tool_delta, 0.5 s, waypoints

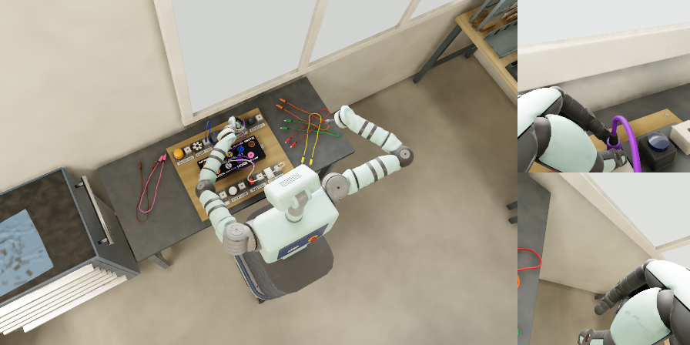R 533 1633 866, 25 97 -6, 20 0 98, 11, tips 13 23 104, 13 55 105, 5 37 63. L 44 1809 913, 60 74 29, 44 0 -90, 1, tips 14 -29 104, 14 -49 105, 5 -38 53. Base. Camera 2694, 7 94 33, 100 -7 0

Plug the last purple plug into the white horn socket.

R500500500500500500499t500500500i500500500m500500500 L489501511500500500499t503479491i503520491m500500500 B500500500
